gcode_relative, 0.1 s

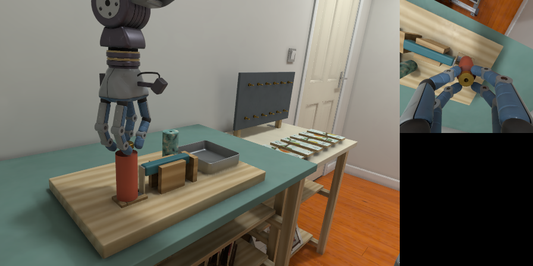R 564 -568 160, 0 1 -100, 91 41 0, 18, tips 18 -17 147, 18 17 147, -18 17 146, -18 -17 146. Base. Camera 809 -100 347, -66 -69 -29, -73 68 6

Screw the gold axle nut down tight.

G91 G1 X0.0 Y0.0 Z0.0 A0.0 B-0.1 C11.9 S17.5
